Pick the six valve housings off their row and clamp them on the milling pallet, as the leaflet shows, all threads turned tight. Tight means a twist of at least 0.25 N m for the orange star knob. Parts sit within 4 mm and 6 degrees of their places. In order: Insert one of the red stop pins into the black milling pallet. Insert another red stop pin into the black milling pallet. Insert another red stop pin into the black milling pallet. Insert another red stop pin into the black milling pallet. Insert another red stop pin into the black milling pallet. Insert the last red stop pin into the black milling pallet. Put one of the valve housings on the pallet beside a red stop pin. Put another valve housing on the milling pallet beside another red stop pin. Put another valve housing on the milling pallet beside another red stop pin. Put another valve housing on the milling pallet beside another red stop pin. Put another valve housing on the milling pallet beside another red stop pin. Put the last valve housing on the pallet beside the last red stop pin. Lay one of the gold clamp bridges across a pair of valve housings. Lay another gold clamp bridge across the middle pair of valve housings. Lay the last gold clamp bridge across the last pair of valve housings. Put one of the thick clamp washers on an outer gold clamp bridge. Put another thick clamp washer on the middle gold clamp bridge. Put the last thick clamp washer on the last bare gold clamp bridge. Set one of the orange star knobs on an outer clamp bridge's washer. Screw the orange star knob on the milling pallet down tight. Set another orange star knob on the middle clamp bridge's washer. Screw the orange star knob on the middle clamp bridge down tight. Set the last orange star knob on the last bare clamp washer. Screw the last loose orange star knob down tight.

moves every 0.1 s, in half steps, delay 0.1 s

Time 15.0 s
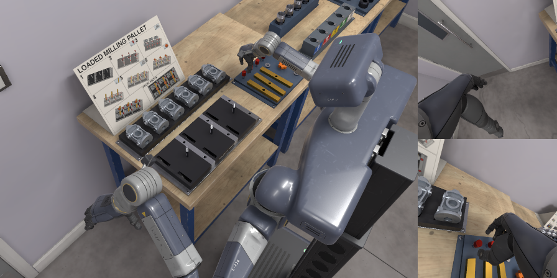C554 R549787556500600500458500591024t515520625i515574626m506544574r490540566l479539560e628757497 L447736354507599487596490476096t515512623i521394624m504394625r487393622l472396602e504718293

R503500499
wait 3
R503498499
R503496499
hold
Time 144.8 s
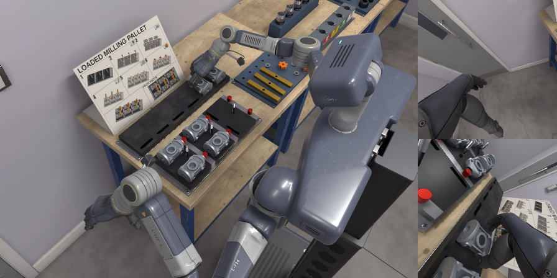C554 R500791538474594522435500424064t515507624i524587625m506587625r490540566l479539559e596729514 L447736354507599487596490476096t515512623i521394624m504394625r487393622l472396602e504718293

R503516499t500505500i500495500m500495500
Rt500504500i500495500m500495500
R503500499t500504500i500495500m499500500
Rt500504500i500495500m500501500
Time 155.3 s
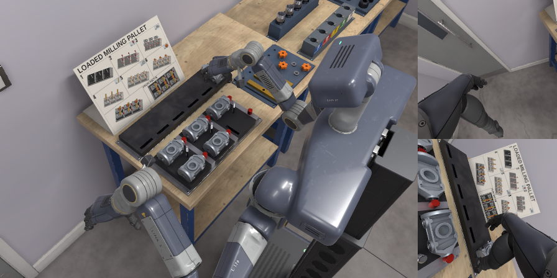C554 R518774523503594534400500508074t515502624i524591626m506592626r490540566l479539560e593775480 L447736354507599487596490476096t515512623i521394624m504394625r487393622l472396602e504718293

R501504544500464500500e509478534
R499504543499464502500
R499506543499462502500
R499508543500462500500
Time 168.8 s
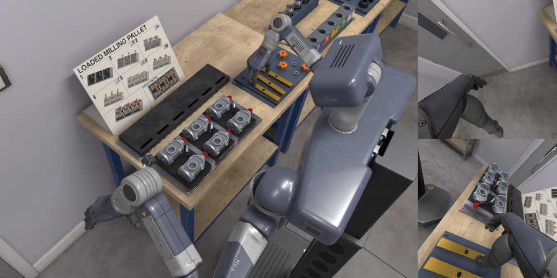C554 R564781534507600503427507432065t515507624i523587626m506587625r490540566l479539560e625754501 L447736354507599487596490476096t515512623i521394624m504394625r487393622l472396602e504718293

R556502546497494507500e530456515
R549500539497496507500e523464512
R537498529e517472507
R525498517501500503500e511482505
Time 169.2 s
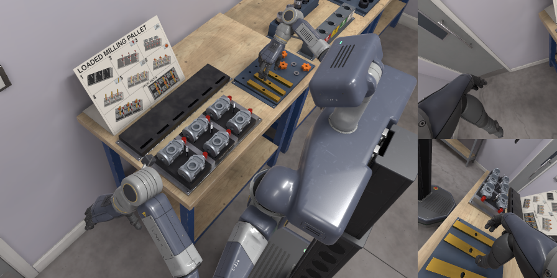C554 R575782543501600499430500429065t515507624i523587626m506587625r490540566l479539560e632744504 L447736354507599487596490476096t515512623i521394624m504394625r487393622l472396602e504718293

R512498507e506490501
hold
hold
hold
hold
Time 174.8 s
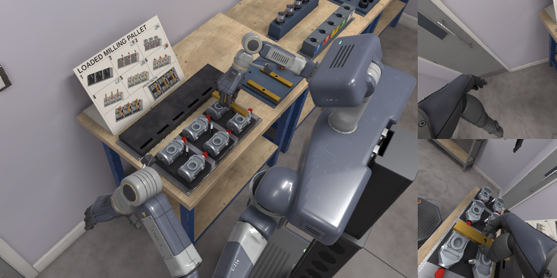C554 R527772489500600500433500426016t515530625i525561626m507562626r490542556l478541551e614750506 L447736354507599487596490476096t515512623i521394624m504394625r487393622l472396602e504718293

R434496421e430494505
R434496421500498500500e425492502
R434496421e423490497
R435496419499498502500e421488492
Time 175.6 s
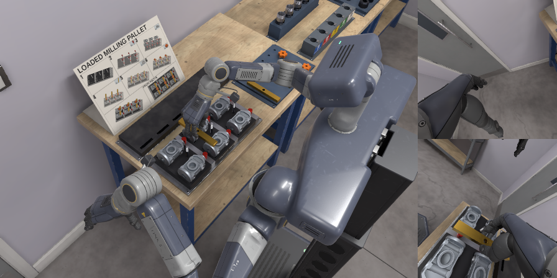C554 R497772454500600500435500424016t515530625i525561626m507562626r490542556l478541551e581746504 L447736354507599487596490476096t515512623i521394624m504394625r487393622l472396602e504718293

R464508458499500502500e459496480
R484518478e481506488
R496514494
hold
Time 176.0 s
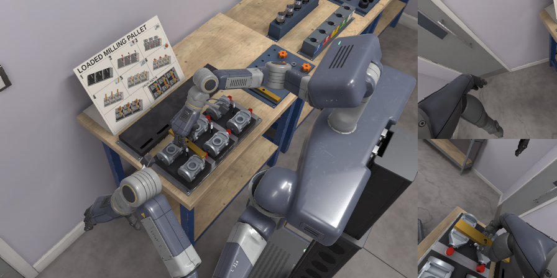C554 R489775446500600500435500424016t516530625i523561626m506561625r490542556l478541551e571745500 L447736354507599487596490476096t515512623i521394624m504394625r487393622l472396602e504718293

hold
hold
hold
hold
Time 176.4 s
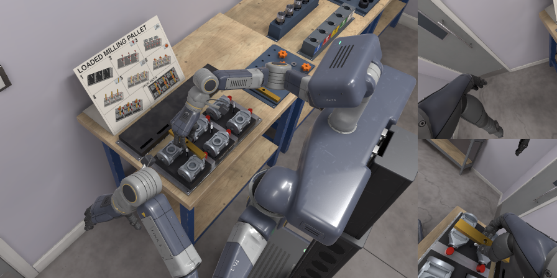C554 R489775446500600500435500424016t516530625i523561626m506561625r490542556l478541551e571745500 L447736354507599487596490476096t515512623i521394624m504394625r487393622l472396602e504718293

hold
R506496502
hold
hold
Rt503532487m499486494
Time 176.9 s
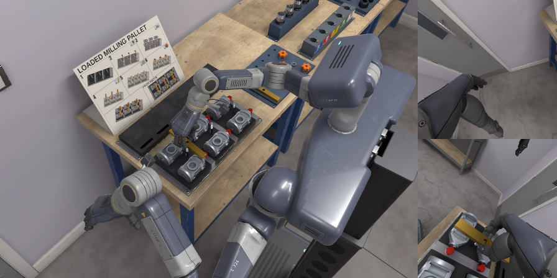C554 R490775446500600500435500424016t516530625i523561626m506561625r490542556l478541551e572745500 L447736354507599487596490476096t515512623i521394624m504394625r487393622l472396602e504718293

hold
R503500499500498500500
R501506498500492500500
R501512498500492500500
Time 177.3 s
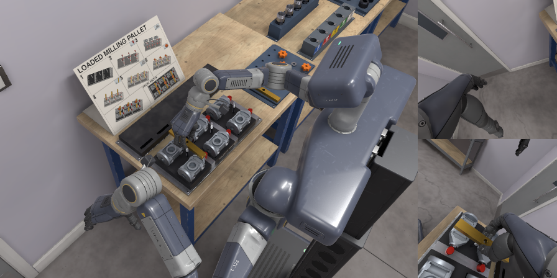C554 R490775446500600500436500423016t516530625i523561626m506561626r490542556l478541551e571745500 L447736354507599487596490476096t515512623i521394624m504394625r487393622l472396602e504718293

R503514499500496500500
R503520499500498500500
R502530501
R504534502
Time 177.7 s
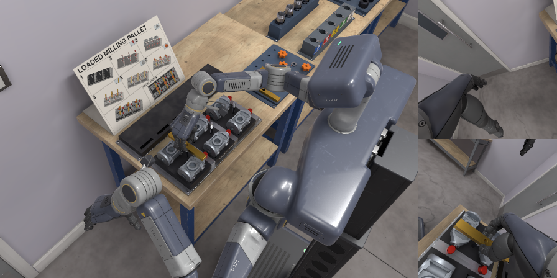C554 R489779446500600500439500421016t516530625i523561626m506561626r490542556l478541551e571747499 L447736354507599487596490476096t515512623i521394624m504394625r487393622l472396602e504718293

R504534502
R503524499
Rt502532486
hold
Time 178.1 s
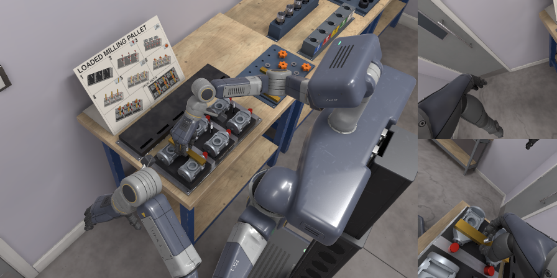C554 R489787446500600500439500421016t516530625i523561626m506561626r490542556l478541551e573751497 L447736354507599487596490476096t515512623i521394624m504394625r487393622l472396602e504718293

R504500502
hold
R504502502t501516495i499491497m500493497
Rt500499500i500499500m500499500
Rt500499500i500501500m500501500
Rt500498500i500503500m500503500
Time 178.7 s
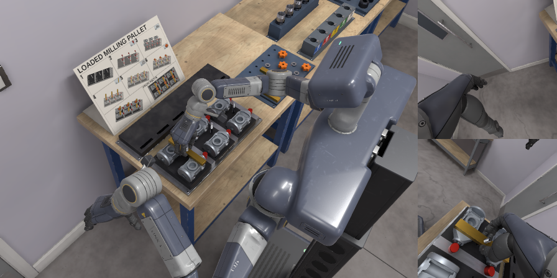C554 R489787446500600500439500421018t515529625i523562626m506562626r490542556l478541551e573751497 L447736354507599487596490476096t515512623i521394624m504394625r487393622l472396602e504718293

R504490502t500497500i499504500m500504500
R503466499t500493499i500508499m500508499r500499502l500499502e492478509
R507446505t500490499i500512499m500512499r500497503l500499504
R517436516t500492500i501509500r500499506l500499503
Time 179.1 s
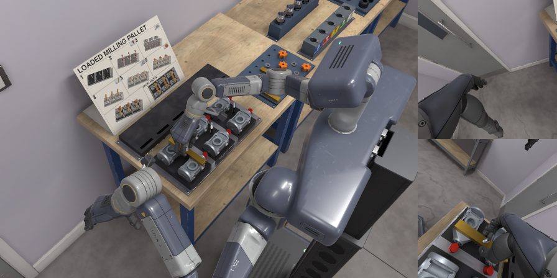C554 R489784446500600500439500421027t515525624i522567626m506567626r490542557l478541552e572749498 L447736354507599487596490476096t515512623i521394624m504394625r487393622l472396602e504718293

R536444537m500505500r500499504l501499505
R556466561t500499500i501501500
R571482578500502500500r500500502l501499504e574504530
R576488581r500500502l500500502e580504526
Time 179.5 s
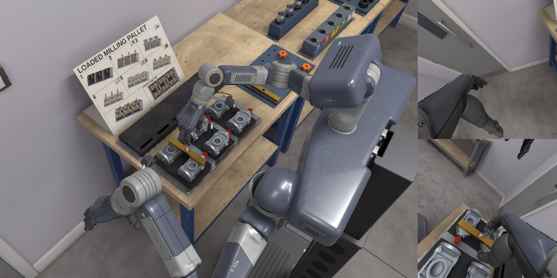C554 R496773454500600500439500421044t515517624i523576626m506576625r490540562l479540557e578746503 L447736354507599487596490476096t515512623i521394624m504394625r487393622l472396602e504718293

R576490581r500500502e580508517
R574490580r500500502e576508511
R574492582500502500500r500500502e576506507
R574496582e573504503
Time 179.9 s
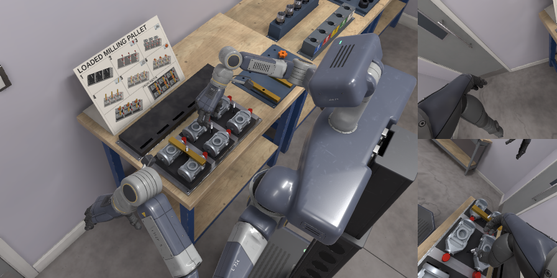C554 R513771471499600500438500422043t515518624i524576625m506576625r490540565l478539559e597748507 L447736354507599487596490476096t515512623i521394624m504394625r487393622l472396602e504718293

R574500582499502497500e568504499
R574504582e563502495
R574508582501502498500e560502491
R574512580e557502490
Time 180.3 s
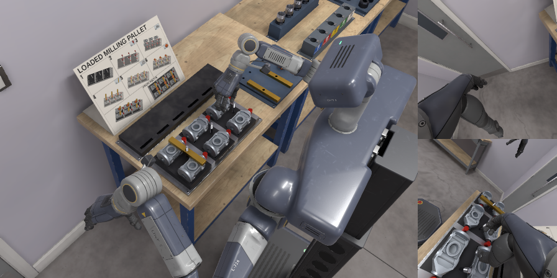C554 R528771489500600500437499423043t515518624i524576625m506576625r490540566l478539559e613749506 L447736354507599487596490476096t515512623i521394624m504394625r487393622l472396602e504718293

R573518577e551502487
R571526577500502500500e545502487
R569532578e540502487
R570538576e533500488
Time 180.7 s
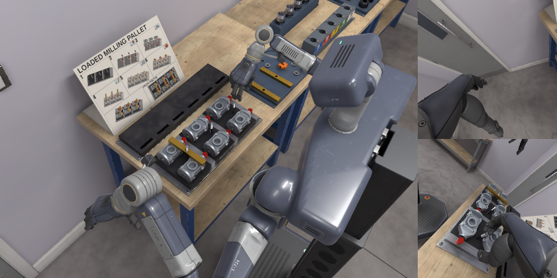C554 R544775507499600500436499423043t515518624i524576625m506576625r490540566l478539559e625750503 L447736354507599487596490476096t515512623i521394624m504394625r487393622l472396602e504718293

R568540575501502498500e526498490
R568542575e520496494
R566540570e516494498
R561540566e510492502
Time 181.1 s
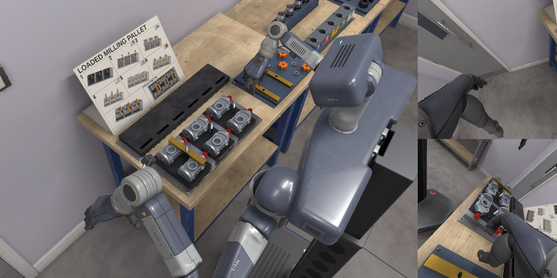C554 R559784524500600499435499424043t515518624i524576625m506576625r490540566l478539559e631750501 L447736354507599487596490476096t515512623i521394624m504394625r487393622l472396602e504718293

R546538550e504494502
R527536529
R510528511
hold
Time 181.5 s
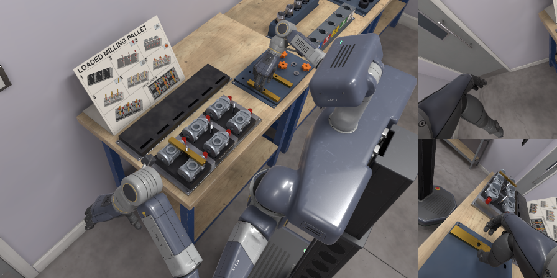C554 R569792535500600499435499424043t515518624i524576625m506576625r490540566l478539559e632749501 L447736354507599487596490476096t515512623i521394624m504394625r487393622l472396602e504718294

R501502498
hold
R503498499500502500500
hold
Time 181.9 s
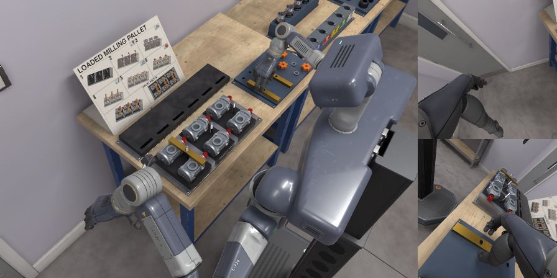C554 R569794535500600500435500424043t515518624i524576625m506576625r490540566l478539559e632750500 L447736354507599487596490476096t515512623i521394624m504394625r487393622l472396602e504718294

R501498498
R501504498t500505500i500495500m500495500
R499512497
R499518497i500495500m500495500
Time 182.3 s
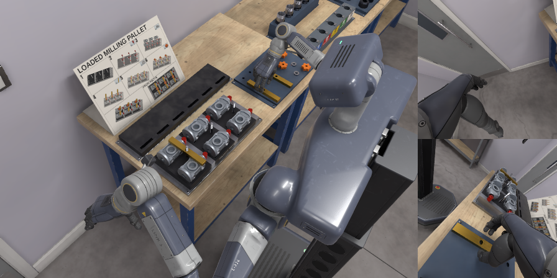C554 R569795535500600500434500425041t515519624i524575625m506575625r490540566l478539559e632750500 L447736354507599487596490476096t515512623i521394624m504394625r487393622l472396602e504718294

R501522498t500503500i500495500m500495500
R501522498t500503500i500495500m500495500
R501516498t500503500i500495500m500495500
R503508499502500501500t500503500i500494500m500495500
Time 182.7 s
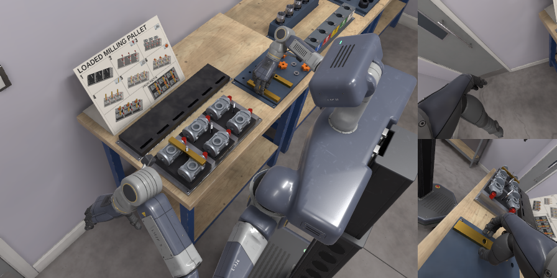C554 R569799535500600499434500425029t515524624i524568626m506568625r490540566l478539559e631752499 L447736354507599487596490476096t515512623i521394624m504394625r487393622l472396602e504718294

Rt500503500i500494500m500495500
Rt500504500i500494500m500495500
Ri500499500m500500499
Rt499500500i500498499m500499499
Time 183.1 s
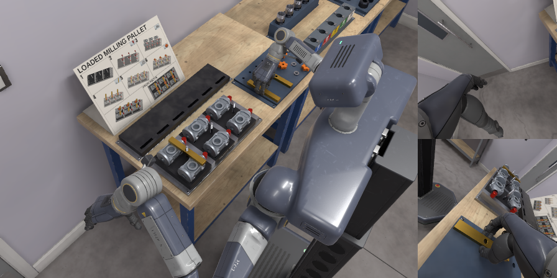C554 R569800535500600500434500425020t516527624i524562626m506562626r490540566l478539559e631752499 L447736354507599487596490476096t515512623i521394624m504394625r487393622l472396602e504718293

Rt500511497i499493497m500494497r500500499l501500499
Rt502522493i498487496m500488496r500500497l501500497
Rt503530489i497484494m499485494
Ri497484494r500500497l501500497
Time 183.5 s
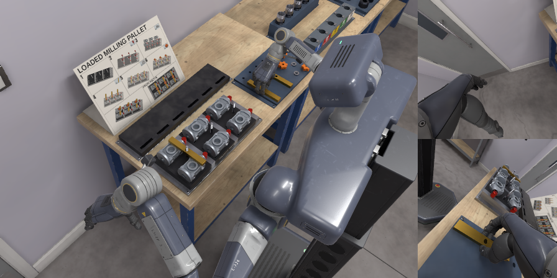C554 R569800535500600500434500425017t515529624i524561625m507561625r490540564l479540557e631752499 L447736354507599487596490476096t515512623i521394624m504394625r487393622l472396602e504718294

R501492498t503529488i497484494r500500497
R497476497t504529488l500500498
R487460484m500486493r500500497l500500498
R473448467e504490506
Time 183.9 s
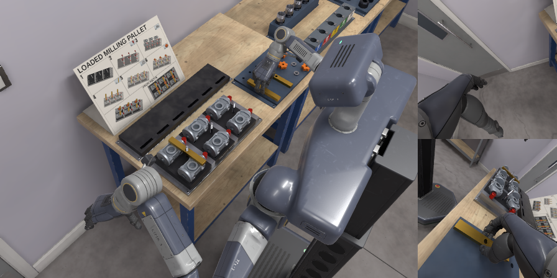C554 R569798534500600500434500425016t515530624i524561625m506561625r490540561l479540555e632752499 L447736354507599487596490476096t515512623i521394624m504394625r487393622l472396602e504718294

R459442449r500501497l500501498
R446442438
R439446430
R439448430r500501499l500501498e477496512
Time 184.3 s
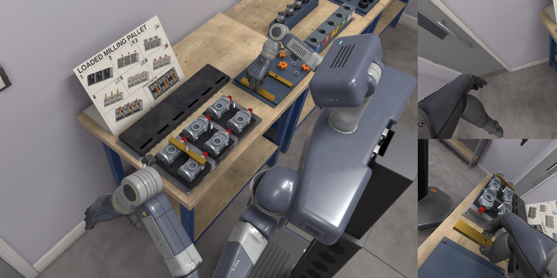C554 R558786523500600500434500425016t516530624i524561625m507561625r490540558l479541552e631752500 L447736354507599487596490476096t515512623i521394624m504394625r487393622l472396602e504718294

R439450430500498500500e474492515
R437454429e467494516
R436462427r499501499e461496516
R435470424e457496514
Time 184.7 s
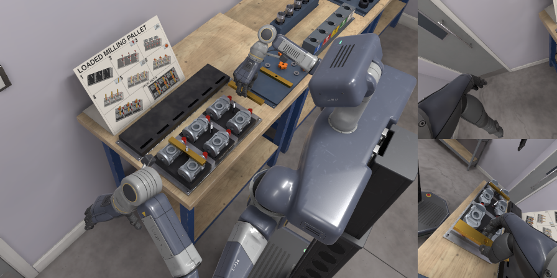C554 R544776508500600501435501424016t516530624i524561625m507561625r490541557l478541551e626751502 L447736354507599487596490476096t515512623i521394624m504394625r487393622l472396602e504718294

R435478424e451498513
R433486423e445498511
R431490422e441498510
R433492423499498502500e438496508
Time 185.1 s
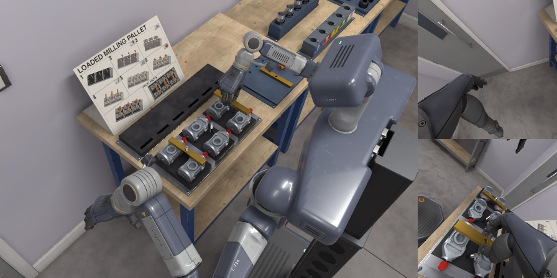C554 R529773491501600500435501424016t516530624i524561625m507561625r490542556l478541551e615750505 L447736354507599487596490476096t515512623i521394624m504394625r487393622l472396602e504718293

R436494427e437494505
R441494431e436492503
R454502445e451498498
R473516467e470506494
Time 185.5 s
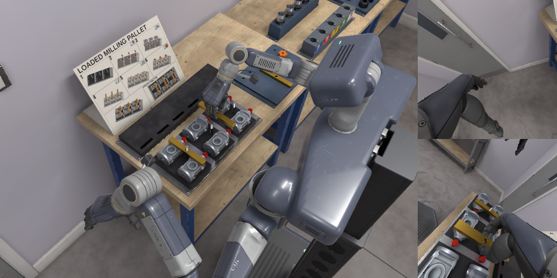C554 R515772476501600500436501423016t516530624i524561625m507561625r490542556l478541551e601749507 L447736354507599487596490476096t515512623i521394624m504394625r487393622l472396602e504718293

R490518487e492510494
R500508496e499506497
hold
hold
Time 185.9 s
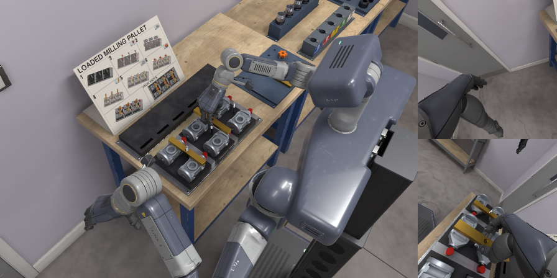C554 R512775473500600500436500424016t516530624i524561625m507561625r490542556l478541551e597750506 L447736354507599487596490476096t515512623i521394624m504394625r487393622l472396602e504718293

hold
R502506501
R502514501
R502518501
R503520499
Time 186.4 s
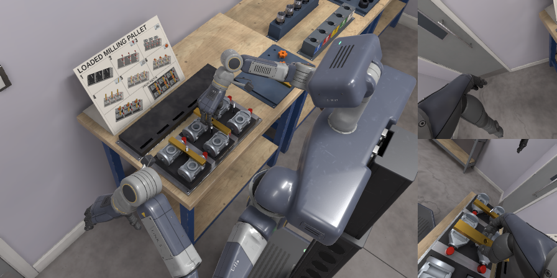C554 R512777473500600500436500423016t516530624i524561625m507561625r490542556l478541551e598751505 L447736354507599487596490476096t515512623i521394624m504394625r487393622l472396602e504718293

R504524500
R504530502
R503530499
R503524499
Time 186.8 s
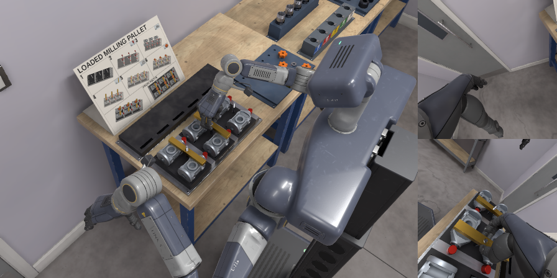C554 R512783473500600500435500424016t516530624i524561625m507561625r490542556l478541551e599754503 L447736354507599487596490476096t515512623i521394624m504394625r487393622l472396602e504718293

R503512499
hold
hold
R502500501t502515495i499492497m499493497r500501500
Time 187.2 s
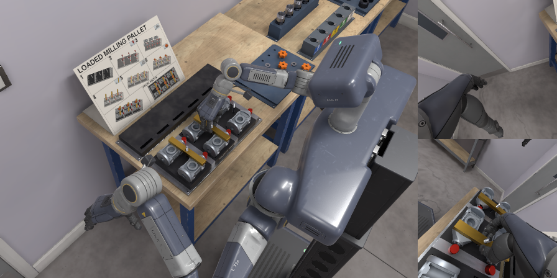C554 R512787473500600500436500424016t516529624i524560625m507561625r490542556l478541551e600756502 L447736354507599487596490476096t515512623i521394624m504394625r487393622l472396602e504718293

Rt500501500i500500501m500499500r500500499
Rt500499500i500502500m500502500r500499500
R504498502t500498500i500503500m500503500r500499500
R504478500t500497499i500504499m500504499
R504454502t500493500i500509500m500508500r500500502l500499501e493476517
R512440512t500491500i500512500m500512500r500499503l500499503e498468521
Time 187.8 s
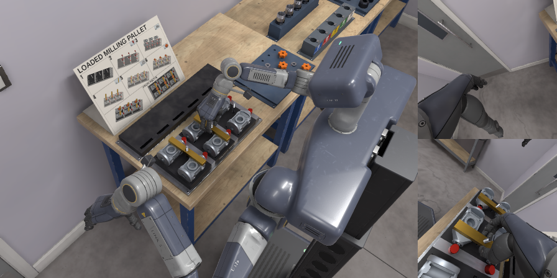C554 R512785473500600500436500424023t516526624i524564626m507564625r490541556l478541551e600755503 L447736354507599487596490476096t515512623i521394624m504394625r487393622l472396602e504718293

R526438526r500499507l501497504e512472518
R548454551l501499505e536482513
R567476572e556492507
R574486582r500500502l500500502e563496501
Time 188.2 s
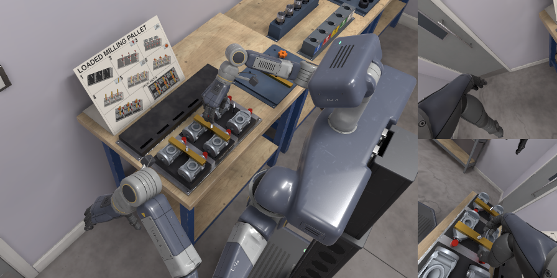C554 R517773479500600500436500424043t515518624i524576626m507576625r490540562l479539555e603750506 L447736354507599487596490476096t515512623i521394624m504394625r487393622l472396602e504718293

R575488583r500500502l500500502e559492499
R575490583r500500502
R574494582l500500502
R574504582r500500501
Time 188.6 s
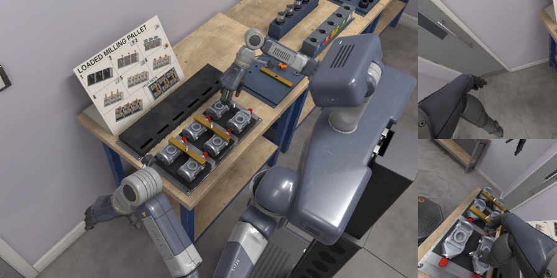C554 R533771497499600500435500424044t515517624i524576626m507576625r490540565l478539558e617749506 L447736354507599487596490476096t515512623i521394624m504394625r487393622l472396602e504718293

R574514582e542492494
R572524581e537490494
R570530580e531492494
R571532578e524492495
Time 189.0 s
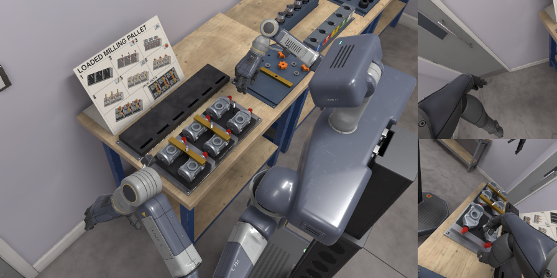C554 R549773515499600500436500424044t515517624i524576626m507576625r490540566l478539559e627748504 L447736354507599487596490476096t515512623i521394624m504394625r487393622l472396602e504718293

R571532578e518490499
R571532578e514486504
R571534578e508482508
R571532577e500480511
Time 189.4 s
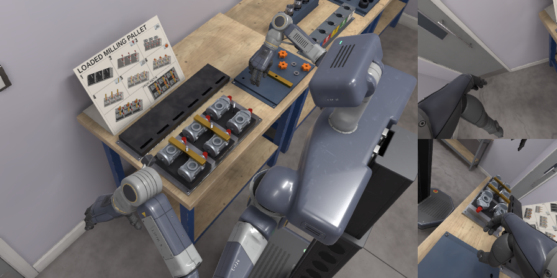C554 R565781532499600500436499424044t515517624i524576626m507576625r490540566l478539559e631746503 L447736354507599487596490476096t515512623i521394624m504394625r487393622l472396602e504718293

R570532576e491476516
R564530573e484468521
R557528564
R540528543
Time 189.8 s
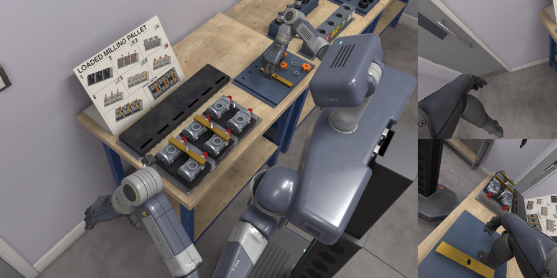C554 R580788549499600499436499424044t515517624i524576626m507576625r490540566l478539559e630741507 L447736354507599487596490476096t515512623i521394624m504394625r487393622l472396602e504718294

R521530522
R508520508
hold
hold
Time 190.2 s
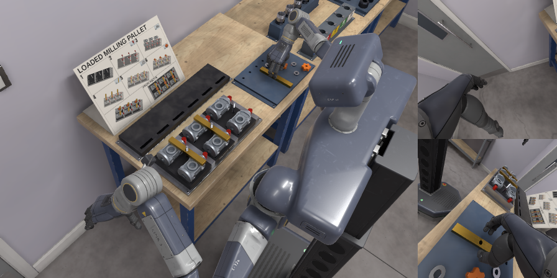C554 R586794556500600500436500424044t515517624i524576626m507576625r490540566l478539559e626738509 L447736354507599487596490476096t515512623i521394624m504394625r487393622l472396602e504718294

hold
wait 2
R499500497
hold
R499498497
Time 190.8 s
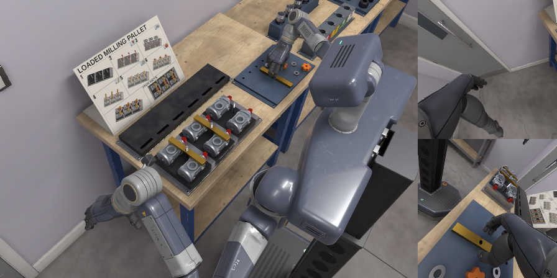C554 R585794556500600500436500424044t515517624i524576626m507576625r490540566l478539559e626739509 L447736354507599487596490476096t515512623i521394624m504394625r487393622l472396602e504718294

hold
hold
hold
R507508494t500504501i500494500m499496501
R511516490
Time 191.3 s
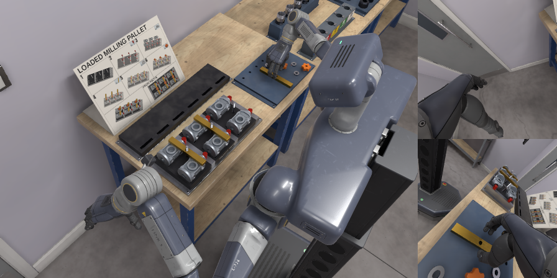C554 R585794556500600500436500424044t515517624i524576626m507576625r490540566l478539559e626739509 L447736354507599487596490476096t515512623i521394624m504394625r487393622l472396602e504718294

R510522491t499504500i500494500m500495500
R509522495t499505500i500494500m500494500
R503520497t500505500i500494500m500494500
R501514498t500504500i499494500m500495500
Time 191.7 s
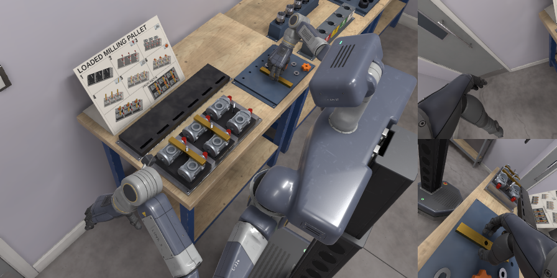C554 R587799554500600500436500424032t515522624i524568626m506570626r490540566l478539559e627741507 L447736354507599487596490476096t515512623i521394624m504394625r487393622l472396602e504718294

Rt500505500i499494500m500494500
Rt500505500i500494500m500494500
Rt500505500i500498500m500494500
Rt500501499i500497499m500499499
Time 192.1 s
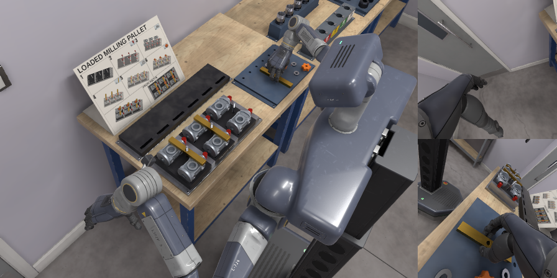C554 R587800554500600500436500423020t515528625i524562626m506563626r490540566l478539559e627742507 L447736354507599487596490476096t515512623i521394624m504394625r487393622l472396602e504718294

Rt501513496i499492497m500494497r500500499l501500499
Rt502524491i498487495m499489494r500500497l501500497
Rt503531488i497483494m499485493
Rr500500497l501500497
R503498499r500500497
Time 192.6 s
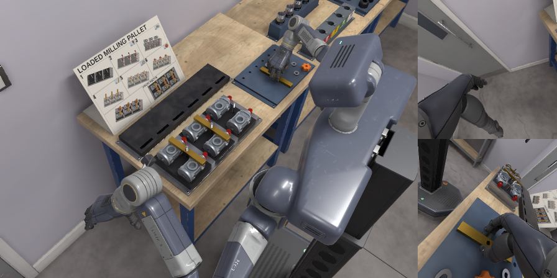C554 R587800554500600500436500424016t515530624i524561625m506561625r490540564l479539557e627742507 L447736354507599487596490476096t515512623i521394624m504394625r487393622l472396602e504718293

R501484498l501501498
R498468495r500500497l500500498
R482450477
R464440456t504530488r500501497l500500498e528504486
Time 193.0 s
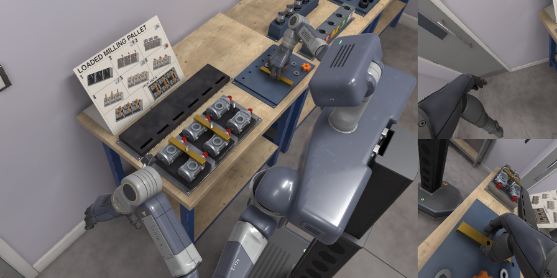C554 R587798554500600500436500424016t515529624i524560626m506561625r490540561l479540554e628741507 L447736355507599487596490476096t515512623i521394624m504394625r487393622l472396602e504718294

R449444437501500503500e527512483
R440452428e519520482
R435458424501500503500r500501498l500501499e506524485
R435458424e500520489
